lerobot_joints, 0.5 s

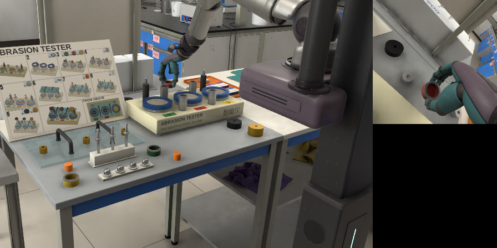R joints -6 77 -29 60 -94 -29 103, 755 -45 88, 0 -1 -100, 98 21 0, 35, tips 15 21 124, 24 71 125, 6 70 125, -10 41 58, -21 40 52. Torso joints 869. Base. Camera -577 876 584, 73 -56 -39, -59 -81 6
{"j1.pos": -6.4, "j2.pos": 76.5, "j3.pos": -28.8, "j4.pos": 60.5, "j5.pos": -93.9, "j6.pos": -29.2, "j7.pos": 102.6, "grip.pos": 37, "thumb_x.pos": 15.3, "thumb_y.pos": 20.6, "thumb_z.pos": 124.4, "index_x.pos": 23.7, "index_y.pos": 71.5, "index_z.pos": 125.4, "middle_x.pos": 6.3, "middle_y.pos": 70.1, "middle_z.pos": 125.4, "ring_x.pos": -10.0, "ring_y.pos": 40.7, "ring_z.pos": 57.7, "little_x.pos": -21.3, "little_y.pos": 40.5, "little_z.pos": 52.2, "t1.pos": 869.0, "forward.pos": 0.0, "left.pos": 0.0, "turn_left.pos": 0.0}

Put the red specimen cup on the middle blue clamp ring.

{"j1.pos": -4.2, "j2.pos": 59.5, "j3.pos": -22.5, "j4.pos": 89.3, "j5.pos": -85.3, "j6.pos": -37.9, "j7.pos": 64.4, "grip.pos": 21, "thumb_x.pos": 16.3, "thumb_y.pos": 35.6, "thumb_z.pos": 121.4, "index_x.pos": 22.7, "index_y.pos": 63.5, "index_z.pos": 124.4, "middle_x.pos": 6.3, "middle_y.pos": 63.1, "middle_z.pos": 123.4, "ring_x.pos": -9.7, "ring_y.pos": 43.2, "ring_z.pos": 55.7, "little_x.pos": -21.5, "little_y.pos": 41.9, "little_z.pos": 50.7, "t1.pos": 868.9, "forward.pos": 0.0, "left.pos": 0.1, "turn_left.pos": 0.0}
